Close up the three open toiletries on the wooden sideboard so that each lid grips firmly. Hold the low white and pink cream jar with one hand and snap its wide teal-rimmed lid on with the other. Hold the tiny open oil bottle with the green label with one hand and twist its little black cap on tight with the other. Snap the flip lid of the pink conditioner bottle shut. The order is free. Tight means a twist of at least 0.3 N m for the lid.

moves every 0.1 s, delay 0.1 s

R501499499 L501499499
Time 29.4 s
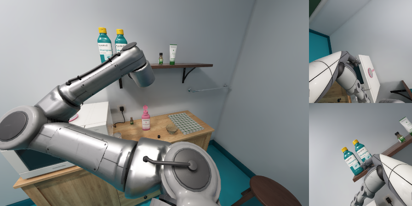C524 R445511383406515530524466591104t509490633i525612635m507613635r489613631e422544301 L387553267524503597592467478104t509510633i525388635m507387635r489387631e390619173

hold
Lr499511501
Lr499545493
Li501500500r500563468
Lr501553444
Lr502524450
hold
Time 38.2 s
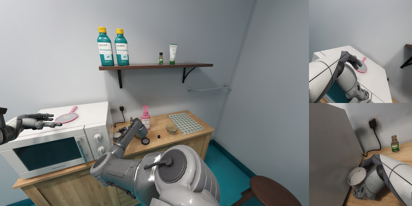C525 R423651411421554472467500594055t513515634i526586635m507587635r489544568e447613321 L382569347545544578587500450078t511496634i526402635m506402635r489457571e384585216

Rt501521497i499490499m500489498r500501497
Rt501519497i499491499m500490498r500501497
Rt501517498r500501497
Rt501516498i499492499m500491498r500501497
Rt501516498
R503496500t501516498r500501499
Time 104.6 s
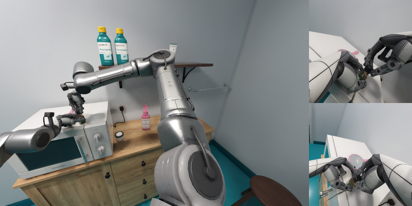C525 R395569372500600500412500547013t516536634i526568636m506562634r489543565e507509362 L394581371547534582587500450025t515470634i526429635m507428635r489453560e394584232

Rt501519493r500501497 Lt500472490
R501500498t501519493r500501497 Lt500471490
Rt501519493i498486495m500495498 Lt500472490
Rt501518493r500501499 Lt500472490
Rt500518493r500502499 Lt500472490
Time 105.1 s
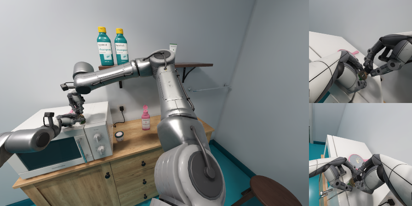C525 R395569372500600500412500547013t516536634i526568636m506562634r489545561e508509363 L394581371547534582587500450025t515470634i526429635m507428635r489453560e394584232

Rt500518493 Lt500471490
Rt500519493 Lt500471490
R501499498500508500500t501521492i497485495m500494498 Lt500471490
R501499497500520500500t500519493i497486495m500496498e487492494 Lt500471490
R501500496501532500500t501521493i497485495m500494498 Lt500471490
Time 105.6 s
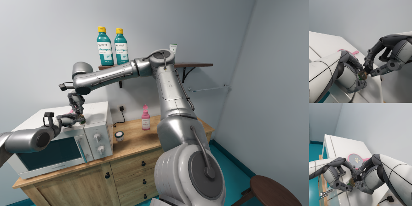C525 R395569372500600499416500554013t516536633i526568636m507562634r489547560e507509362 L394581371547534582587500450025t515470634i526429635m507428635r489453560e394584232

R500500496501541499500t501524491i497483494m500493497 Lt500471490
R500500497500546499500t501527489i497482493m500492496e461485484 Lt500471490
R500500497500548500500t501527489 Lt500471490
R500500496501548499500t501527489e453487477 Lt500472490
R500499496501547499500t501527489e450491475 Lt500471490
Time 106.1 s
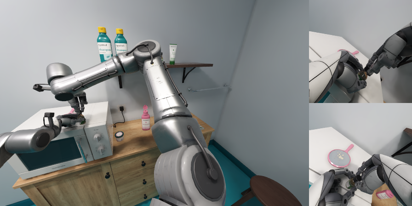C524 R395570372499600499477501597013t516536634i526568635m507562634r489547560e493502356 L394581371547534582587500450025t515470634i526429635m507428635r489453560e394584232

R500499497501544499500t501527489e453495476 Lt500472490
R500499497500537499500t501527489 Lt500472489m499513495
R500499498500525499500t501527489m499493497 Lt500472490
R501499498500512499500t501527489 Lt500472490
Rt501527489 Lt499473491m499515494
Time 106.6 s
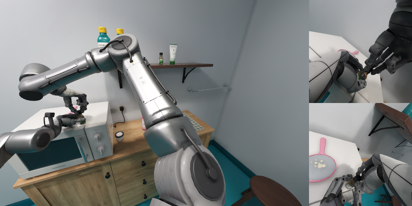C524 R395570371500600500538501593012t516536634i527568635m507561634r489547560e475500346 L394581371548533581586500450024t516468633i526429635m507427635r489453560e394584232

Rt501527489i496482494 Lt499474491
Rt501527489m500495498 Lt499474491
R500500499501505500500t501527489 Lt499474491
R500500499501513500500t501526489i495481493 Lt499474491
R499500499500521500500t501526489 Lt499474491
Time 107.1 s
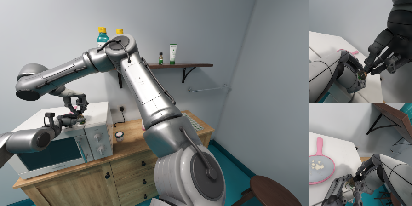C525 R395570371500600500543500590012t516537633i528568636m507561634r489547560e473500345 L394581371547534581586500450024t516468633i526429635m507427635r489453560e394584232

R499500499500529500500t501526490m499496498 Lt499474491
R500500498500524500500t501525490m500499500e474509487 Lt499475491
R501500498500513499500t501525490 Lt499475491
Rt501524490m500499500 Lt499475491
Rt501524491 Lt498475491
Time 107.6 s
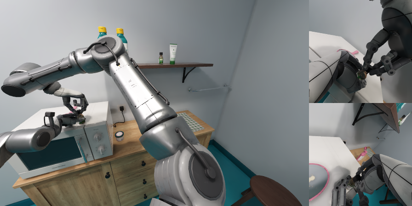C524 R395569371500600500570500571011t516537633i527568636m507560634r489547560e465502340 L394581371548534581586500449024t516468633i526429635m507427636r489453560e394584233

R501500500t501523491 Lt498475491
R500500500500505500500t501523491 Lt498475491
R500500500500513500500t501523491m500499500 Lt498475491
R500500500500522500500t501523491 Lt498476491
R500500500501529500500t501523491 Lt498476492
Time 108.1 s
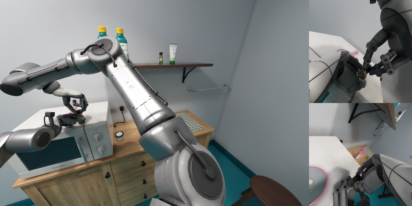C524 R395569371500600499578500563011t516537633i527568636m507560634r489547560e462503339 L394581371548534581586500449023t516467633i526429635m507427636r489453560e394584233

R501500499501525500500t501523492 Lt498476492i498516495m499516493
Rt501521492i496483494m499495496 Lt498477492
R501500500500504500500t501521492 Lt498477492
Rt501520493 Lt497477492
Rt501520492 Lt497477492m500515494
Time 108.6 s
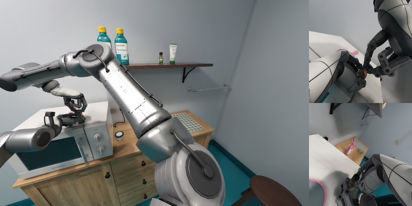C524 R395569371500600500592500540006t517539633i525568636m506554630r489547560e456507337 L394581371547534581586500450023t516467633i526428636m506427635r489453560e394584233

Rt501520492m500499500 Lt497477492i497517494
Rt500510497i499491497 Lt497477492
Rt500499500i500499500m500501500 Lt497477492
Ri500501500 Lt497477492
Rt500499500m500502500 Lt497477492
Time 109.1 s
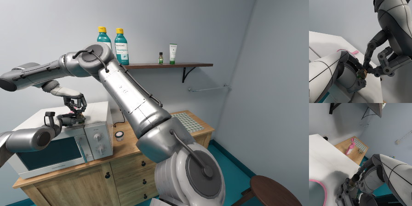C524 R395569371500600500592500539008t517538633i526569636m506554630r489547560e456507337 L394581371547534581586500450023t516467633i526428636m506428635r489453560e394584233

Ri500501500 Lt497477492
Rt500499500i500502500m500502501 Lt497477492
Rt499496500i500505500m500507502r500499501 Lt497477492
Rt498491500i500506499m500514503r500498505 Lt496477492
Rt498490500i500504499m501514503r500497507 Lt496476492
